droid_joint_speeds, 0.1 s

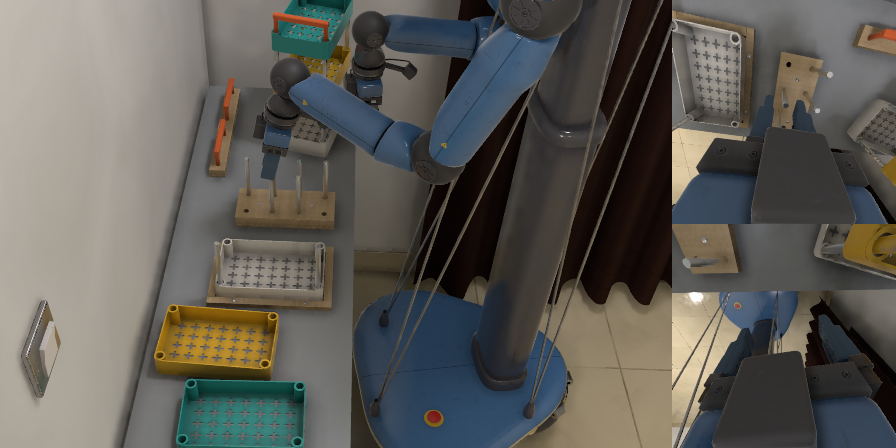R joints -2 -33 134 0 -101 2, 230 -211 161, 0 0 -100, 0 -100 0, 94. L joints -42 13 90 -6 -93 31, 449 -81 157, 20 -3 -98, -17 -99 -1, 30. Torso joints 781. Base. Camera 532 1216 1264, -12 -71 -70, -99 14 3

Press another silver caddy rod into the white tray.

[0.01, 0.00, 0.00, 0.00, 0.00, -0.01, 0.00, -0.01, 0.02, -0.53, -0.01, 0.50, 0.07, 0.69, 0.000, 0.000, 0.000, 0.00]
